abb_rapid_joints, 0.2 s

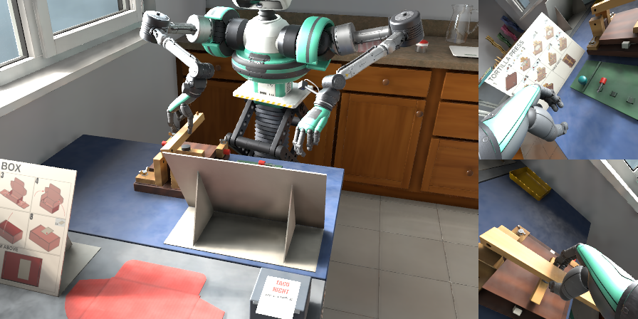R joints 111 24 -109 98 86 -97 149, 486 -82 913, -3 18 -98, 24 -95 -18, 24, tips 15 26 124, 24 65 126, 7 65 125, -10 43 56, -22 41 51. L joints 34 111 -43 136 70 -33 36, 399 328 910, 0 1 -100, -98 21 0, 30, tips 15 -24 124, 24 -69 125, 6 -69 126, -10 -40 66, -22 -39 59. Torso joints 233. Base. Camera 1609 799 1542, -76 -45 -46, -51 86 0
T_ROB_R: MoveAbsJ [111.2,23.7,-109.4,98.5,85.8,-96.9,148.6], vmax, fine, tool0;
T_ROB_R: g_MoveTo 24.3;
T_ROB_R: Set_thumb [15.1,25.8,124.3];
T_ROB_R: Set_index [24.4,64.8,125.6];
T_ROB_R: Set_middle [6.5,65.5,124.7];
T_ROB_R: Set_ring [-10.3,42.7,55.6];
T_ROB_R: Set_little [-21.8,41.5,51.0];
T_ROB_L: MoveAbsJ [34.3,111.0,-43.3,135.5,70.1,-33.2,35.7], vmax, fine, tool0;
T_ROB_L: g_MoveTo 29.7;
T_ROB_L: Set_thumb [15.2,-24.4,124.3];
T_ROB_L: Set_index [24.0,-68.9,125.0];
T_ROB_L: Set_middle [6.3,-69.4,125.8];
T_ROB_L: Set_ring [-10.1,-40.3,66.2];
T_ROB_L: Set_little [-21.6,-38.7,59.3];
Set_torso [233.0];
Set_base [0.0,0.0,0.0];

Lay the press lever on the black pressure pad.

T_ROB_R: MoveAbsJ [110.5,26.8,-108.1,99.4,86.5,-94.5,146.9], vmax, fine, tool0;
T_ROB_R: g_MoveTo 9.5;
T_ROB_R: Set_thumb [19.0,53.0,115.3];
T_ROB_R: Set_index [22.0,50.2,120.8];
T_ROB_R: Set_middle [5.8,54.8,120.2];
T_ROB_R: Set_ring [-10.6,42.6,55.6];
T_ROB_R: Set_little [-21.3,41.5,51.0];
T_ROB_L: g_MoveTo 30.1;
T_ROB_L: Set_thumb [15.4,-24.4,124.3];
T_ROB_L: Set_ring [-10.2,-40.1,65.6];
T_ROB_L: Set_little [-21.4,-38.7,59.3];
Set_base [0.0,0.1,0.0];
